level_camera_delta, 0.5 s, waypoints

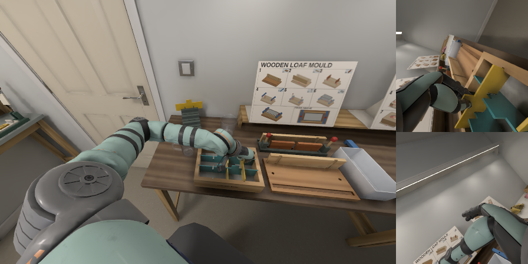R 556 107 21, -45 -1 89, 88 -18 44, 81, tips 13 -10 103, 18 89 104, 3 90 105. L 183 489 328, 14 93 34, -99 11 10, 0, tips 13 -32 105, 22 -43 106, 5 -44 105. Base. Head 33 42. Camera 592, -2 70 72, 100 3 0

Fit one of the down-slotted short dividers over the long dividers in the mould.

R500500500 L500513501500500500501t502482493i497507497m500507496 E500500
